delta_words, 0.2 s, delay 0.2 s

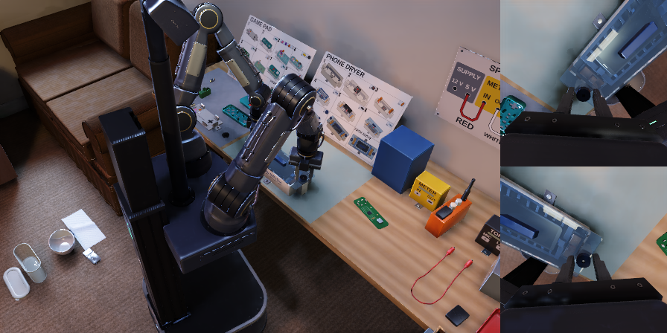R 189 1152 1084, 0 100 0, 97 0 -25, 35. L 32 1152 1268, 0 100 0, -22 0 -98, 35. Base. Camera 2010, 0 71 70, 100 0 0

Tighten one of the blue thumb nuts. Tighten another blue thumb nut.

R near 1 ccw 51 L right 0 ccw 53
